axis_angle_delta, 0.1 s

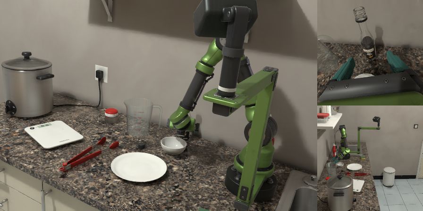R 323 -120 88, 26 -81 -52, -95 -31 0, 94. Camera -173 999 625, 46 -82 -35, -86 -51 8

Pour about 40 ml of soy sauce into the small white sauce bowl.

position: 0.1 -0.3 -0.1; rotation: 0.48 -0.82 -0.32 0.1; gripper: 8.0
